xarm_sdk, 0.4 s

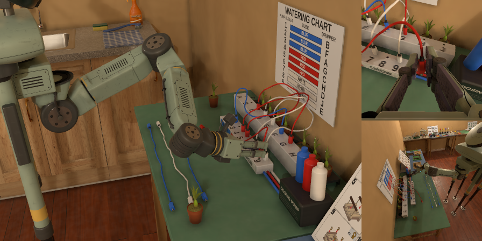R 717 -356 122, 92 4 -38, 9 -99 10, 13. Base. Camera 134 -1215 720, 34 83 -44, 91 -41 -6
arm.set_servo_cartesian([717.0, -355.5, 121.8, 164.9, -66.7, 19.1])
arm.set_gripper_position(93)
base.move(0.0, 0.0, 0.0)

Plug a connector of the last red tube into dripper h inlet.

arm.set_servo_cartesian([726.0, -356.8, 119.0, 172.9, -83.1, 7.5])
arm.set_gripper_position(0)
